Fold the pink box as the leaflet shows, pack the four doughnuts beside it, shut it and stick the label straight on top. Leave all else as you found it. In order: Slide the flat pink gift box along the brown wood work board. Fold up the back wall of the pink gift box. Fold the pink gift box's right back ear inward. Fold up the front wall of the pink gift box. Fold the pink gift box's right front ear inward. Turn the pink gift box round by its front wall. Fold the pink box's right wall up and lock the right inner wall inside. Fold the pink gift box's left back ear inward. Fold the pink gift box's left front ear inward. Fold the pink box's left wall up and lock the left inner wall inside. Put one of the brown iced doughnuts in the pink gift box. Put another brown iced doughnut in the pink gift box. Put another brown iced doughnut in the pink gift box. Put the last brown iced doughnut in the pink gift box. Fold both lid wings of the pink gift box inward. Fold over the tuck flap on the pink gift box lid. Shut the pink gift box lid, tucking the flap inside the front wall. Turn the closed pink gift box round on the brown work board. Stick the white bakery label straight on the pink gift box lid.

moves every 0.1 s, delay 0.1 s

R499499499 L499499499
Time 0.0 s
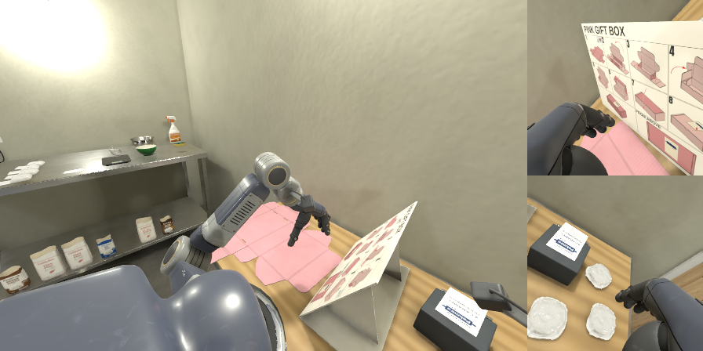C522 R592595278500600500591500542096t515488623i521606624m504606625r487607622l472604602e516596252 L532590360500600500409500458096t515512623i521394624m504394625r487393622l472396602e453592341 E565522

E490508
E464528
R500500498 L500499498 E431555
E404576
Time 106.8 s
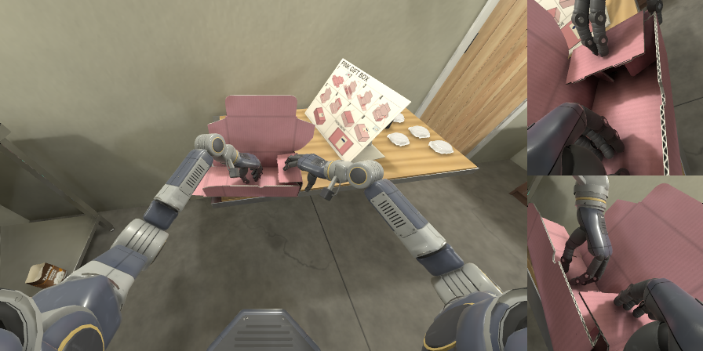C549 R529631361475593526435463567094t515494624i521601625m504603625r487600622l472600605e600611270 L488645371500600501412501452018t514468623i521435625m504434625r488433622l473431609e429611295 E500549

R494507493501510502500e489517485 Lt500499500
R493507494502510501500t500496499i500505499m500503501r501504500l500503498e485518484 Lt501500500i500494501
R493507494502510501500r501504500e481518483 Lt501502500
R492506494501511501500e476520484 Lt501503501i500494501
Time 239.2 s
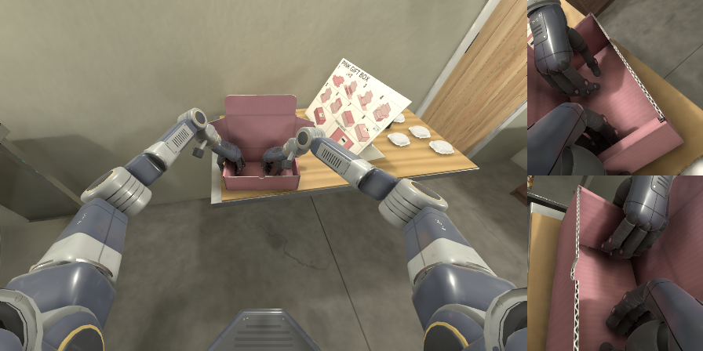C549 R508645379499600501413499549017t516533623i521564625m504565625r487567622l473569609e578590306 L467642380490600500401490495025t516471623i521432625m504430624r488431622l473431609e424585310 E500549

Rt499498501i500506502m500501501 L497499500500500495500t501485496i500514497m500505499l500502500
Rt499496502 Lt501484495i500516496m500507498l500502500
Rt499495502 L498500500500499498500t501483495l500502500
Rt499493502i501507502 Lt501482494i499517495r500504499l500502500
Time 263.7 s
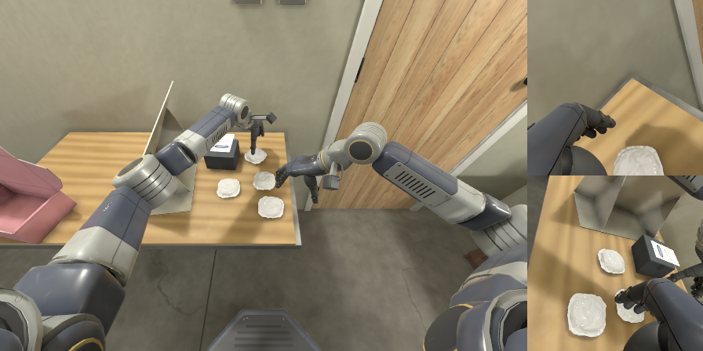C549 R522615335499600495412501548096t515488623i521604625m504605625r487606621l472604602e609582286 L494626404507600498474500404096t515511623i521396625m504395626r487394622l472396603e439580314 E500549

R469506505500482501500e475500525
R475513504500483501500
R482519503500483500500
R490520501500482501500
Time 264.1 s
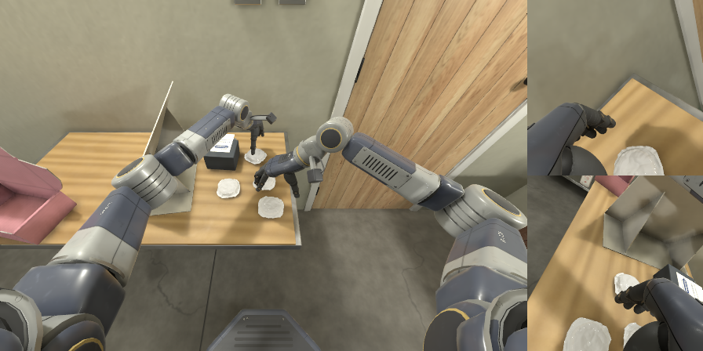C549 R509619338499600493403501523096t515488623i521604625m504605625r487606621l472604602e599583296 L494626403507600498474500404096t515511623i521396625m504395626r487394622l472396603e439580314 E500549

R497517499500483501500
R500509499500490501500
hold
hold
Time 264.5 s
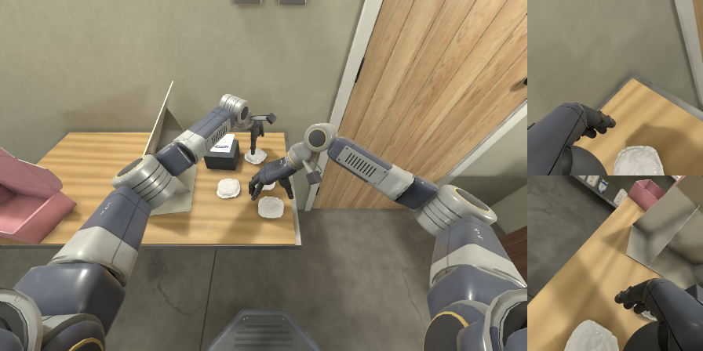C549 R506626338500600493400500500096t515488623i521604625m504605625r487606621l472604602e593587299 L494626403507600498474500404096t515511623i521396625m504395626r487394622l472396603e439580314 E500549

hold
hold
R499519499e498507498 L501519501
R498538498t500504502i500498501m500497500r500497500l500497501e496515495 L503538503t500497501i500502501m500503500r500504500l500502501
R498539497t500508502m500499500 L503540501t500493502m500501500
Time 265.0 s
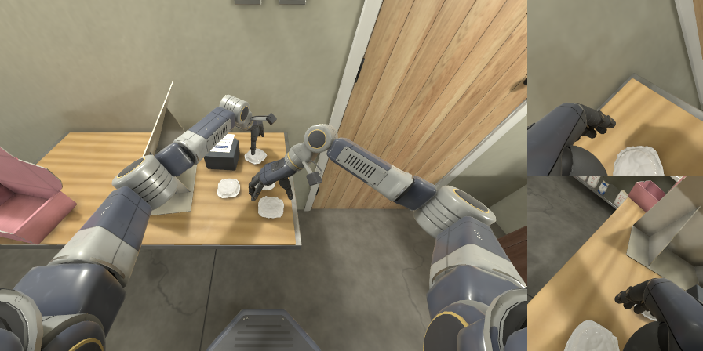C549 R506629339499600493400499500096t515488623i521604625m504605625r487606621l472604602e593588299 L494629404507600498474500404096t515511623i521396625m504395626r487394622l472396603e440581314 E500549

R500530498t500503501m500498500l500499500 L501529500t500498501m500502500
R500520499t500504501m499500500l500500501 L499519498
R500513499t500503501m500499500 L499512497
R499506499t500498500m500499500l501498501 L500505498
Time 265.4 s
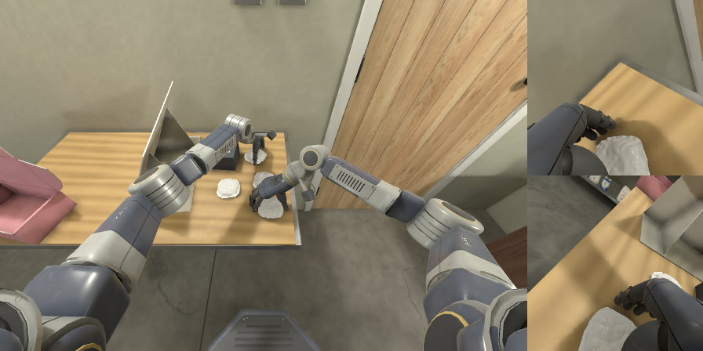C549 R506643338499600493400500501094t515494625i521602626m504603625r487603621l472602603e591595296 L494644404507600498474500404095t515508624i521398626m504397626r487398622l472398604e444586312 E500549

Rl501500500 L500501499
Rm500499500
Rt500503500i500497500m500496500r500495500l500501500 Lt500496500i500503500m500504500r500504500
Rt500512500i500489500m500488500r500487500l500494503 Lt500488500i500511500m500511500r500512500l500506503
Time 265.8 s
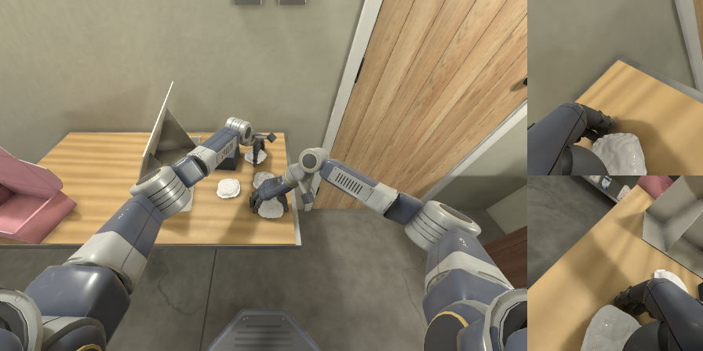C549 R506645338499600493400499501095t515492624i521602626m504602625r487603621l473601604e591596295 L494645405507600498474500404095t515508624i521398626m504398626r487398622l472398604e445587312 E500549

Ri500489500m500488500l500492504 Li500511500m500512500
Rt500503500i500501500m501500500r500496500l500494503 Li500502499m500505500r500505500l500506503
Rt500505500i500499500m500499500r500496500l500494502 Lt499500499i500502500m500505500r500503500l501506502
Ri500497500r500495500l500494502 Lt499499500i500501500m500501500r500506500l501503501
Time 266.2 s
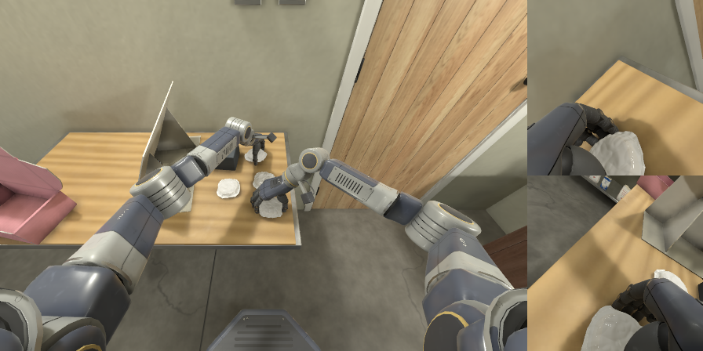C549 R506645338499600493400499501076t516502624i521593626m504592626r487591621l472594607e591596295 L495645405507600499474500404076t516498624i521409626m504406625r487408622l472404607e445587312 E500549

Rt500506500l500496501 Lt500495501i500503500m500503500l500506502
Rm500498500
Ri500498500 Ll500503501
Rt499504500m500498500l500499500
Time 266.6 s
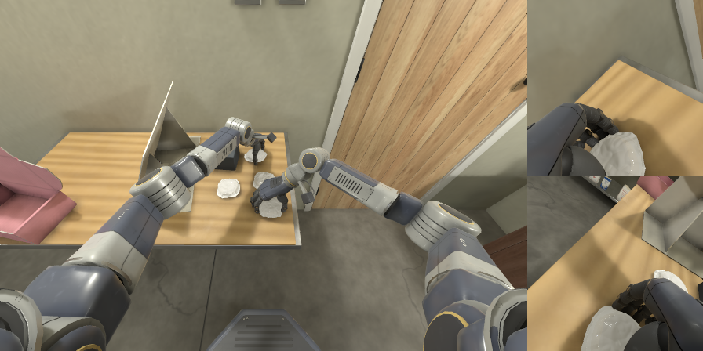C549 R506645338499600493400499501071t516505624i521591626m504591625r487588621l473588609e591596295 L494645405507600498474500404073t516497625i521411625m504407625r487411622l472411609e445587312 E500549

Ri500498500r500498500
Ri500498500l500499500
Ri500498500m500498500r500497500l500499500
hold
